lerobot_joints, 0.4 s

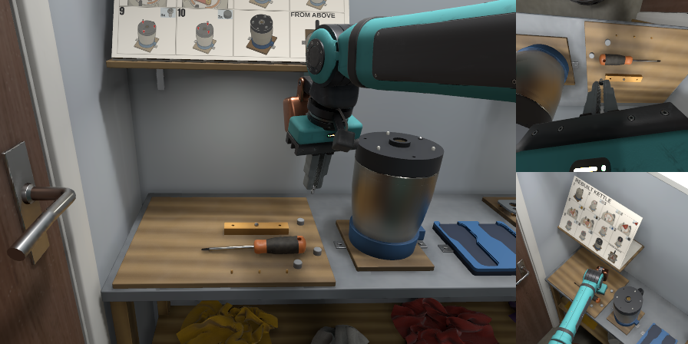R joints -37 -25 122 -1 70 3, 376 230 174, 17 12 -98, -56 83 0, 7. Base. Camera -226 185 451, 89 22 -41, 25 -97 3
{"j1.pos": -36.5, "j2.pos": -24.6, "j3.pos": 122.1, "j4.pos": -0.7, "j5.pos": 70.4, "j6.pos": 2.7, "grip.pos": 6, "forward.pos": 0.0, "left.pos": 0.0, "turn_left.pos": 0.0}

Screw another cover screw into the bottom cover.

{"j1.pos": -21.6, "j2.pos": -27.3, "j3.pos": 116.7, "j4.pos": 5.7, "j5.pos": 81.3, "j6.pos": -32.9, "grip.pos": 0, "forward.pos": 0.0, "left.pos": 0.0, "turn_left.pos": 0.0}
